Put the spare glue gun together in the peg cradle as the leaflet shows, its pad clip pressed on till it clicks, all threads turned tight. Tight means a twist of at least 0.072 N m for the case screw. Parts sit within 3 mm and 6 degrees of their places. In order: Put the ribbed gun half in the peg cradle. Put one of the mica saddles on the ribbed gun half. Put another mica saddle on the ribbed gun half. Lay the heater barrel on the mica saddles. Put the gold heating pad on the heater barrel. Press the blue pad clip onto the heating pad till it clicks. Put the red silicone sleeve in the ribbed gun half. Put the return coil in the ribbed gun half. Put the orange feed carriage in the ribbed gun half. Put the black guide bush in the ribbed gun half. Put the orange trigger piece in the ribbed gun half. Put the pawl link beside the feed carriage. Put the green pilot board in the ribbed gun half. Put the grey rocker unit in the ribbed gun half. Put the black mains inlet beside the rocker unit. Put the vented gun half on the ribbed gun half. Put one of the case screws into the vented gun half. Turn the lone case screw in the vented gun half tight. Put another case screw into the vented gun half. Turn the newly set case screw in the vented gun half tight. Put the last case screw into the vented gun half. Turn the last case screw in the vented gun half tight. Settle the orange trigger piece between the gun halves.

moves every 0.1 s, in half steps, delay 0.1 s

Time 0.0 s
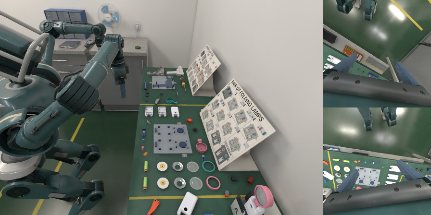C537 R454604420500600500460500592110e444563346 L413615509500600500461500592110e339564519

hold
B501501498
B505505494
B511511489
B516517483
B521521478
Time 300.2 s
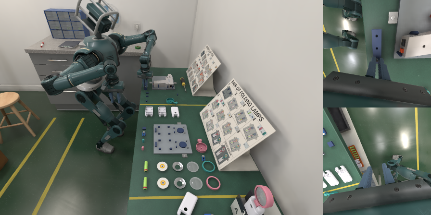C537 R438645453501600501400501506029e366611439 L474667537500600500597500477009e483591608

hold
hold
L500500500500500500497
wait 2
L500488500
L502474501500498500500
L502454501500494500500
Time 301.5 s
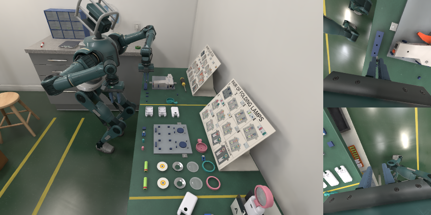C537 R438645453501600501400501506029e366611439 L477654538500600500599500512008e481584611

L524500512500408500500e492482506
L525500510500408500500e494482508
L525500510500408500500e493482505
L525500510500406500500e492482504
L524500512500408500500e492484504
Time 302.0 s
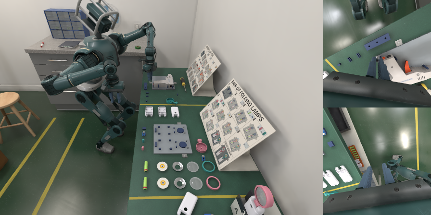C537 R438645453501600501400501506029e366611439 L484654541500600500555500584008e479579613

L524498512500408500500e492484504
L524500512500408500500e490484502
L525500510500408500500e490482500
L525500510500408500500e490482497
L524500512498408499500
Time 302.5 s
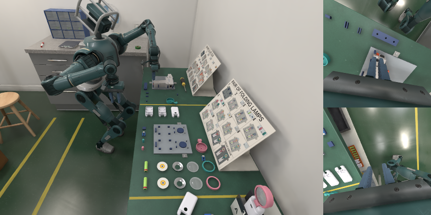C537 R438645453501600501400501506029e366611439 L491654544499600500471500596008e477574613

L522500511500408500500
L524498512500408500500e500498503
L525500510500410500500e500500503
L522500511500414500500
L516500508500432500500
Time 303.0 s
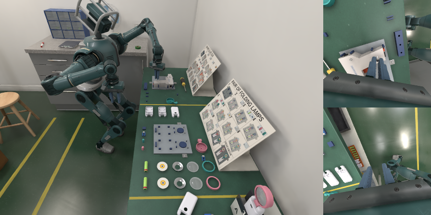C537 R438645453501600501400501506029e366611439 L497654547499600500409499541008e475572613

L512500505501454498500
L506502502501478498500
L502500501500494500500
hold
L500500500500500500500
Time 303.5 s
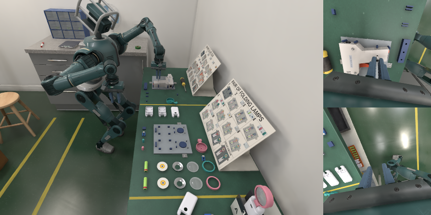C537 R438645453501600501400501506029e366611439 L499654548500600500401500513008e474571613

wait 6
L500504503
L500510503
L499516502
L500516500
L500512500
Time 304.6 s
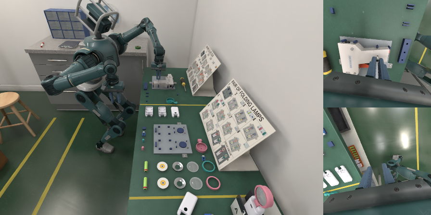C537 R438645453501600501400501506029e366611439 L499656548500600500401500513008e475572613

L500506500
L500502500
hold
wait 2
L500502500
L500510500
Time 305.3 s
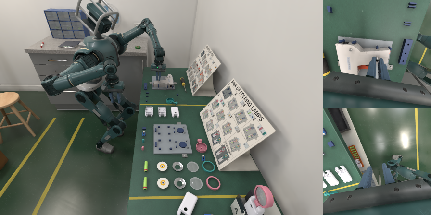C537 R438645453501600501400501506029e366611439 L499658548500600500401500513008e475572612

L500518500
L500518500
L500512500
L500506500
hold
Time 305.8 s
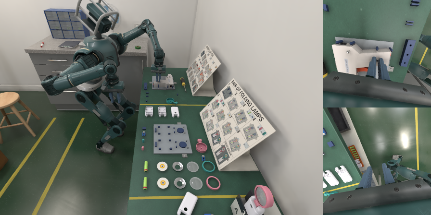C537 R438645453501600501400501506029e366611439 L499661548500600500401500513008e476574612

hold
L500504500500544500500e505506504
L500504500500588500500
L500504500499606502500
L500504500499610502500e516526516
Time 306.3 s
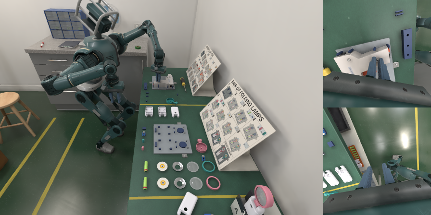C537 R438645453501600501400501506029e366611439 L499661548500600500414500551008e477575613

L500504500500610500500
L500504500500608500500
L500504500502608501500e512524510
L500504500500606500500
L500504500500608500500
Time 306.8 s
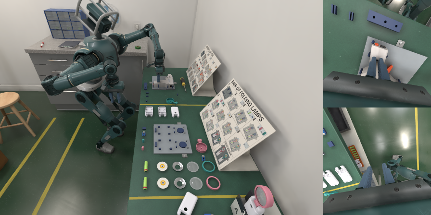C537 R438645453501600501400501506029e366611439 L499661548500600500498500600008e481582617

L500504500500608500500e509522508
L500504500502610501500
L500504500502610501500e506518508
L500504500500608500500
L500504500500608500500
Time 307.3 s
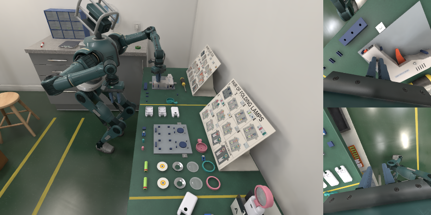C537 R438645453501600501400501506029e366611439 L499661548499600500583501555008e484588619

L499504502500608500500e506518505
L500504503500608500500
L500504503500610500500e505514504
L502504501500608500500
L502502501500610500500
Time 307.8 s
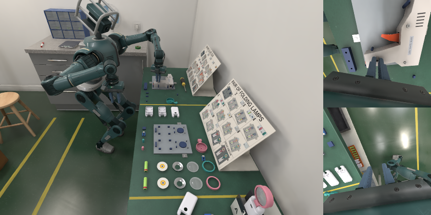C537 R438645453501600501400501506029e366611439 L499661548500600499591500459008e485592621

L502502501500610500500e505516504
L502502501500608500500
L500502503501606498500e503512503
L500502503500608500500
L502502501500608500500e502510504
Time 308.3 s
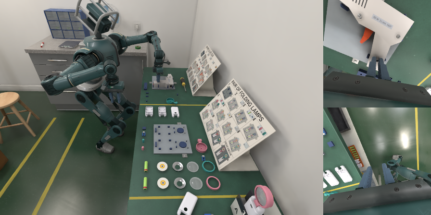C537 R438645453501600501400501506029e366611439 L499661548500600500514500401008e486596621

L500502500500608500500
L500502500500606500500
L500502500500606500500e502510501
L502502501500600500500
L500502500500562500500
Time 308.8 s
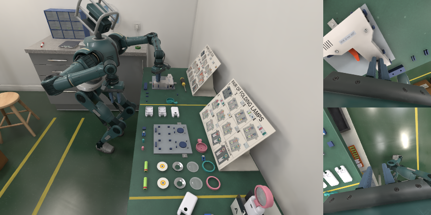C537 R438645453501600501400501506029e366611439 L499661548500600500424500435008e487599622

L500502500500522500500
hold
hold
L500502500499500502507
hold
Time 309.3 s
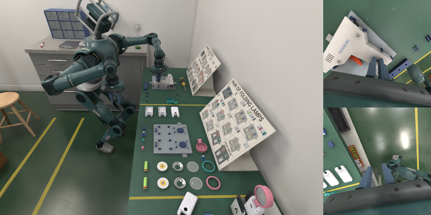C537 R438645453501600501400501506029e366611439 L499661548500600500413500450009e487600622

hold
hold
L500500500500492500500
L500500500501454498500e498490499
L500500500501414498500
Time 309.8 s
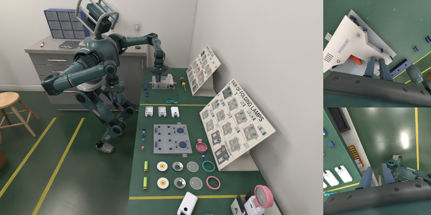C537 R438645453501600501400501506029e366611439 L499662548499600500417499445015e487601622

L500500500500396500500e497486500
L500500500500392500500
L500500500500392500500
L500500500500392500500e498490496
L500500500500392500500
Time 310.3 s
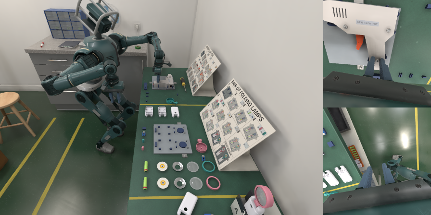C537 R438645453501600501400501506029e366611439 L499662548499600500498500400015e487598622

L500500500500392500500e495480496
L500500500500392500500
L500498500500394500500
L500500500500392500500e497488497
L500502500500394500500
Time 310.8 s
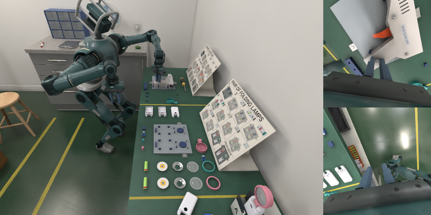C537 R438645453501600501400501506029e366611439 L499662548499600500584500445015e486594621

L500500500500394500500e495482493
L500500500500394500500
L501500498500392500500e494482495
L500500500500392500500
L500500500500394500500e492480494
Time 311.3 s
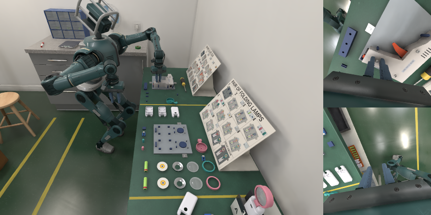C537 R438645453501600501400501506029e366611439 L499662548500600500591500542015e484590620

L500500500500394500500
L500500500500392500500
L500500500499394502500e492480494
L500500500499394502500
L501500498500392500500
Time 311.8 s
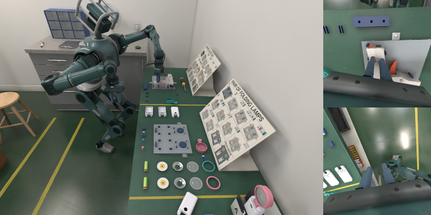C537 R438645453501600501400501506029e366611439 L499662548499600500514500599015e482585618

L500502500500392500500e487476487
L500500500500394500500
L500500500500394500500
L500500500500392500500e486476486
L500500500500394500500
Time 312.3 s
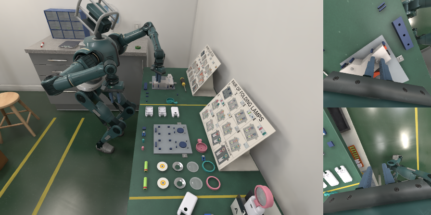C537 R438645453501600501400501506029e366611439 L499662548499600500424500565015e479579615

L500500500500400500500
L500500500500436500500
hold
hold
L500500500500502500485
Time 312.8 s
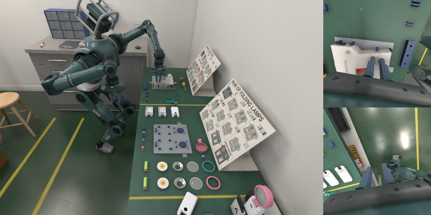C537 R438645453501600501400501506029e366611439 L499662548499600500401499512015e477575612

hold
L500500500500500500500
hold
L500500500500508500500e497496497
L500500500500546500500e503504503
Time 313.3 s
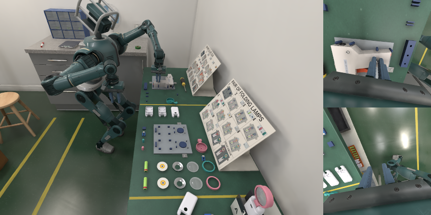C537 R438645453501600501400501506029e366611439 L499662548499600500401499513008e477575612

L500500500500588500500
L500500500500606500500
L500500500500610500500e514524514
L500500500500610500500
L500500500500612500500
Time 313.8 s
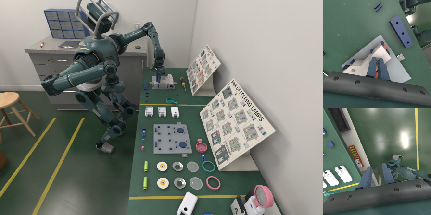C537 R438645453501600501400501506029e366611439 L499662548500600500444500583008e480579615

L500500500500612500500e511520512
L500500500500610500500
L500500500500610500500
L502500501500612500500e508520506
L500500500500612500500
